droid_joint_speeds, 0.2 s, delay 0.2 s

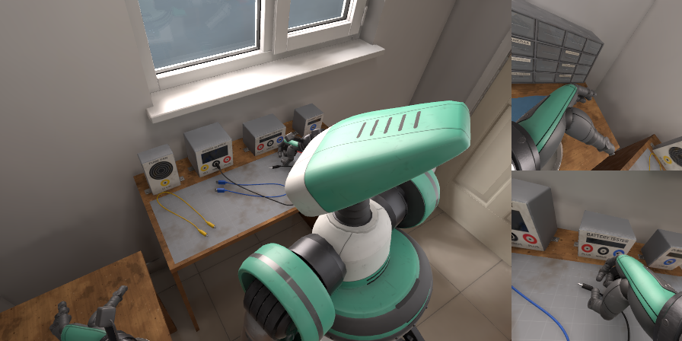R joints 83 83 -85 129 -139 55 -81, 514 -254 808, 18 36 -92, 88 -47 -1, 6, tips 18 32 106, 18 62 108, 7 44 74, -10 41 66, -21 39 60. L joints 5 18 77 143 61 -92 63, 345 484 1005, 80 -38 -46, -41 -91 5, 96, tips 15 12 123, 21 -106 124, 4 -106 125, -13 -107 122, -28 -104 102. Torso joints 157. Base. Camera -48 397 1648, 51 -47 -73, -67 -75 2

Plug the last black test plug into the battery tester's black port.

[-0.06, -0.05, -0.03, -0.08, -0.09, -0.06, 0.04, 0.93, 0.000, 0.000, 0.000, 0.000, 0.000, 0.000, 0.000, 0.000, 0.000, 0.000, 0.000, 0.000, 0.000, 0.000, 0.000, 0.00, 0.00, 0.00, 0.00, 0.00, 0.00, 0.00, 0.00, 0.000, 0.000, 0.000, 0.000, 0.000, 0.000, 0.000, 0.000, 0.000, 0.000, 0.000, 0.000, 0.000, 0.000, 0.000, 0.000, 0.000, 0.000, 0.00]
